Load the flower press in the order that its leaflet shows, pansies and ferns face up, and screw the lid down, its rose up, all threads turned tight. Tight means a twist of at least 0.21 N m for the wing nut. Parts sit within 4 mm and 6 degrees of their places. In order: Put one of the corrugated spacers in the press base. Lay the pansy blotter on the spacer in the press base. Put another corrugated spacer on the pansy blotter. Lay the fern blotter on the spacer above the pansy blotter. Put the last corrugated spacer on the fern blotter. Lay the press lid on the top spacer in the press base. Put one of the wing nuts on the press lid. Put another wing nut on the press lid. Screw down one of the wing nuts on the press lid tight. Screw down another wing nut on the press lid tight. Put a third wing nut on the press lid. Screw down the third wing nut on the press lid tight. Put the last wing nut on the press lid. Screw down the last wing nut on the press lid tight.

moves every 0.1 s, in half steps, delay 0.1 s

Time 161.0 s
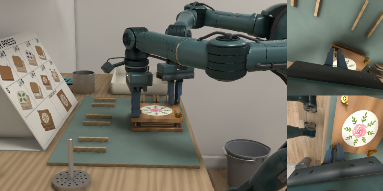C515 R527583526500600500404500472012e550518597 L498584496501600500497500600012e545531438

R502500501500618500500e501488498 L499500497500618500500
R502500501500616500500 L499500497500616500500
R502500501500616500500 L499500496500616500500
R502500501500618500500 L498500495499616502500
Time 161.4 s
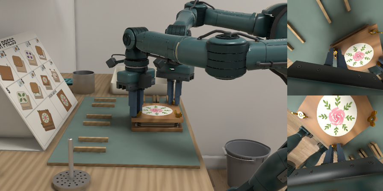C515 R527583526500600500418500557012e550516596 L498584497501600500576499565012e545530439

R502500501500618500500 L496500494499616502500
R504500501500616500500e502488501 L496500494499618502500
R503500503500616500500 L495500496500616500500
R504500501498618499500 L495500496500616500500
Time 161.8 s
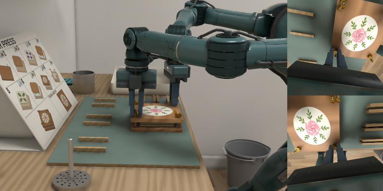C515 R527583526499600500493500600012e550515596 L499584497501600500598499481012e545530438

R504500501498616499500e502490501 L496500494501616503500
R503500503501616498500 L496500494501618503500
R504500501501618498500 L495500496499618502500
R502500501499618497500e501486496 L494500498499616502500
